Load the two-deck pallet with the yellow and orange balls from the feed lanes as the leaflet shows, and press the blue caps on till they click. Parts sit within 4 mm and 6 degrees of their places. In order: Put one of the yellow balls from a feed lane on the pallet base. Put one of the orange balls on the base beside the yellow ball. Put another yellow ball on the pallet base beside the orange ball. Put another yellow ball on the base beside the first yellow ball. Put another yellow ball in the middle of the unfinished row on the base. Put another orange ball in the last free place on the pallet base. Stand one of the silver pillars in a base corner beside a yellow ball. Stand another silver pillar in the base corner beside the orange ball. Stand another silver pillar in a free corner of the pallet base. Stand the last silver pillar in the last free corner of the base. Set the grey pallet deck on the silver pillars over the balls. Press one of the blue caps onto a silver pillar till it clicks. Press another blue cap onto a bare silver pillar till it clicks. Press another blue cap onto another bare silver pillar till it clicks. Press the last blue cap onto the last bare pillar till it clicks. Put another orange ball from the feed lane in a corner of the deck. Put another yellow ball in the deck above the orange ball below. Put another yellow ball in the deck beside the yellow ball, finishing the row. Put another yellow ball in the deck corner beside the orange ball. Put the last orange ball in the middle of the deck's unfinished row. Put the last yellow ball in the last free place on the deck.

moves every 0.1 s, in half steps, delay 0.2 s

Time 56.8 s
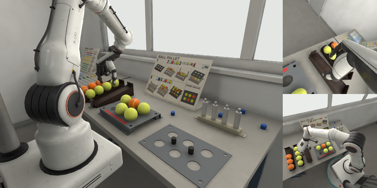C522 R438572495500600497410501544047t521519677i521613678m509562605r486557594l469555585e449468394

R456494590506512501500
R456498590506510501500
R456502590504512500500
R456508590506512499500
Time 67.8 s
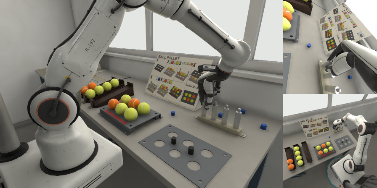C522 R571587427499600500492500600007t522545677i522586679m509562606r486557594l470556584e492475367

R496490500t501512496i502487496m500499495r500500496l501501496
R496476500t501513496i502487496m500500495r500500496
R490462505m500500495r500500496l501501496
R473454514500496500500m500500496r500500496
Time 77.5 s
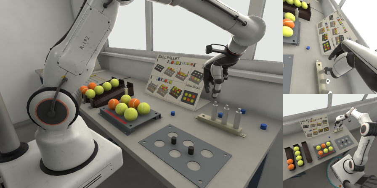C522 R577573419498600500494500600022t521536677i521598678m509562605r486557594l470555584e492475363

R499548497499502497500
R497534501
R497522501
R497508501
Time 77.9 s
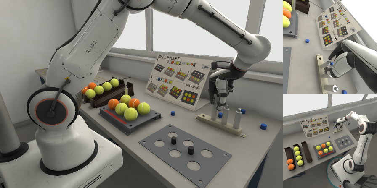C522 R579585418498600500495500600022t521536677i521598678m509562605r486557594l470555584e496478363

hold
hold
hold
hold
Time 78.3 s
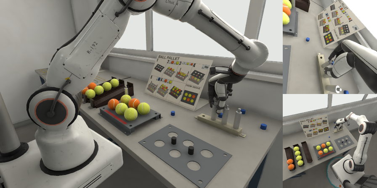C522 R579587418499600500495500600022t521536677i521598678m509562605r486557594l470555584e496478363

hold
R496498500
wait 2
Rt500501500i500498500
Rt500506500i500492500
Rt500512500i501487500
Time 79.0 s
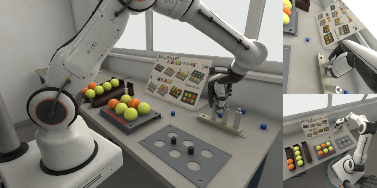C522 R579587418499600500495500600022t521536677i521597678m509562605r486557594l470555584e496478363

Rt500508500i500495499
Rt501505499i501494498m500500499r500500499
Rt501510497i502488497m500500496r500500496l501501497
R497498501t502516495i503482495l501501496
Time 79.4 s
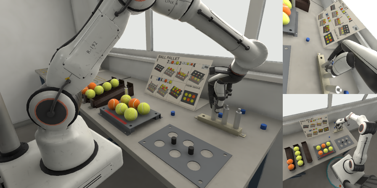C522 R579587418499600500495500600008t521546677i522587678m509562605r486557594l470555584e496478363

R497488501t501516495m500500495r500500496l501501496
R498474499t501517495m500500495r500500496l501501496
R485458502500498500500t501516495r500500496
R467448508500496500500m500500496r500501496l500501497
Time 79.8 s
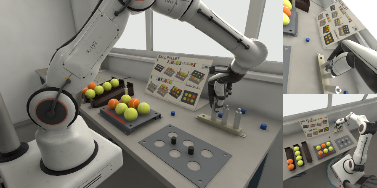C522 R579585418499600500495500600005t522547676i523584678m509562599r486558588l470557579e495477363

R440452517500492500500m500500496r500501496l500501497
R415462523500488500500
R400470528499486502500m500500496r499501496l500501497
R397474530499486502500
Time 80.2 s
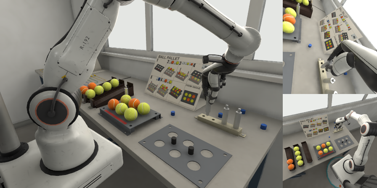C522 R570576420500600500491500600005t521547676i523584678m509562594r486558584l470558576e488472363

R397478530499484502500m500501496r500501497l500501498
R392478530499484502500r500502498
R395478529501486503500
R395480529501486503500
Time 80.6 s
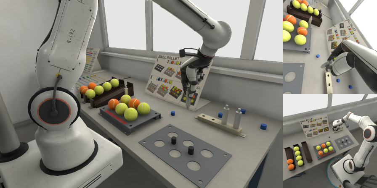C522 R547571427501600500480501598005t521547676i523584678m509563590r486559580l469559573e473464362

R395482529500484504500
R392482530500484504500
R394482531501486503500
R394480531501486503500
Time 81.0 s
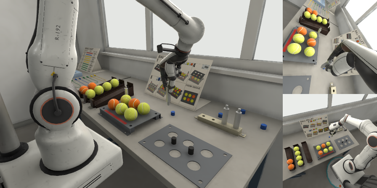C522 R521567433500600499468501595005t521547676i523584678m509564589r486560580l469559572e455458359

R395482529501484503500
R395482529501484503500
R394484531501486503500
R397484530501486503500
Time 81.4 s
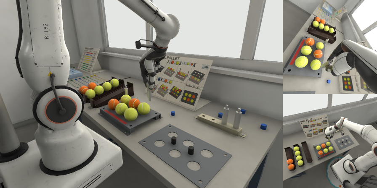C522 R498563440501600499457501590005t521547676i523584678m509564589r486560580l469559572e443456354

R395486529502484504500
R394490531502484504500
R397494530501486503500
R395500529501486503500
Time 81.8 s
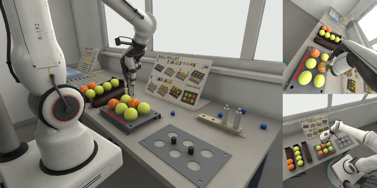C522 R475561446501600499447501585005t521547676i523584678m509564589r486560580l469559572e437456347

R395506529502486504500
R398516528502486504500
R406530526502486504500
R420544523503488502500t502515496
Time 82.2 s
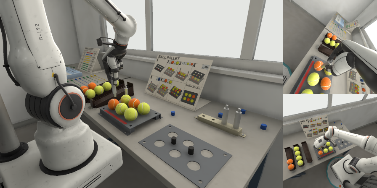C522 R452563452501600498439502579005t521547676i523584678m509564589r486560580l469559572e436456345

R446550516503492502500
R470552507502494504500
R486542503502496504500
R496532500
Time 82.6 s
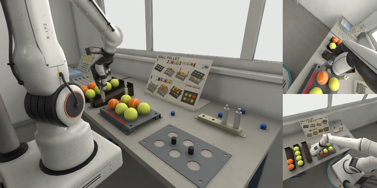C522 R439573456501600498433502574005t522547676i523584678m509564589r486560580l469559572e439456351

R500518500
hold
hold
hold
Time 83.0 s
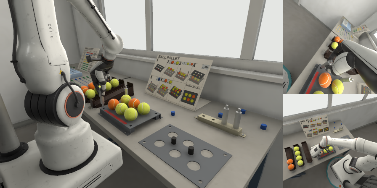C522 R439578456500600498432501574006t522547676i523584678m509564589r486560580l469559572e440456354

hold
hold
hold
R504500498
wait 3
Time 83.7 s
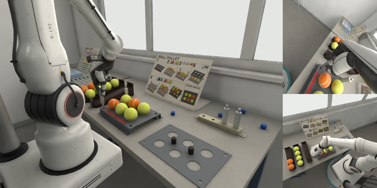C522 R439578456500600499432501574006t522547676i523584678m509564589r486560580l469559572e440456354

R500500500
R500506500
R500508500
R501508498
R501508498
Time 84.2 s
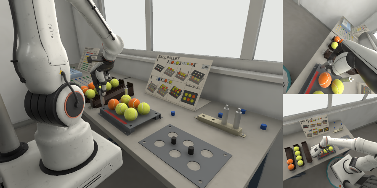C522 R439579456500600499432501574006t522547676i523584678m509564589r486560580l469559572e441456355

R501508498
R499508497
R499508497
R501508498
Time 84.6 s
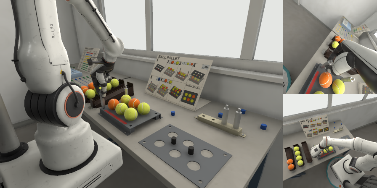C522 R439581456500600499432501574006t522547676i523584678m509564589r486560580l469559572e441456356

R501508498
R501508498
R501508498
R501506498
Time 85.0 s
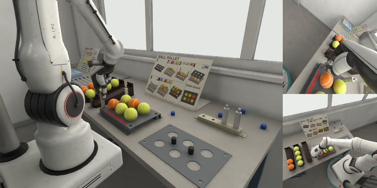C522 R439584456500600499432501574006t522547676i523584678m509564589r486560580l469559572e441456358

R501506498
R501506498
hold
hold
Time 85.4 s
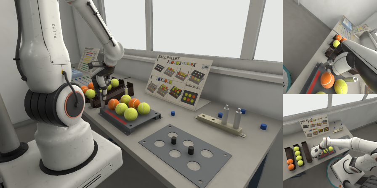C522 R439585456500600499433501574006t522547676i523584678m509564589r486560580l469559572e442456359

Rt502513496i502487496
Rt501505499i501495499
Rt500499500i500501500
Rt500499500
Rt500498500i500502500
Rt500498500i499502500
Rt500496500i499505500m500500502r500499501l500499501
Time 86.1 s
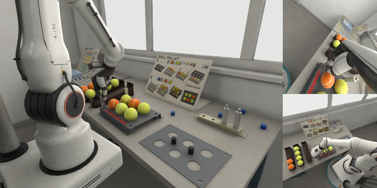C522 R439586456500600499432501574009t522545676i523586678m509564589r486560580l469559572e442457359

Rm500499507r500500505l501497504
Rm500499505r500498505l500498504
Rt500499500i500502500m499499510r500498510l501498507
Rt500498500i500502500m499500506r500498507
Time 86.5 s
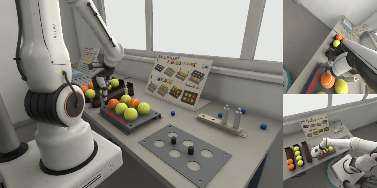C522 R439586456500600499432501574015t522541676i522592678m510562594r486559584l469557576e442457359

R501484498t500495500i500505500m500501506r500499506l500500504
R501468498i499504500m500500503r500500503l500500502
R508446495m500500503l501500503
R517430492500504500500t500499500m500500503r500500501l501500502
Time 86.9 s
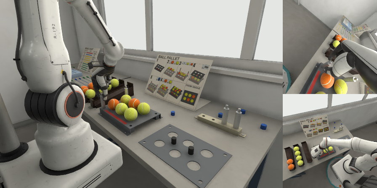C522 R439584456500600499432501574020t521538676i522596678m509562602r486557592l469556582e442456358

R540424485500508500500r500500501l501500502
R566428477500510500500
R587442469497512501500
R595460465497512501500
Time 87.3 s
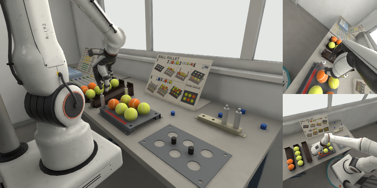C522 R445569454500600500435500576022t521536676i521598678m509562605r486557594l470556584e438456349

R601472466498512499500
R604480466497514498500
R607486465496514500500
R606492462496514500500
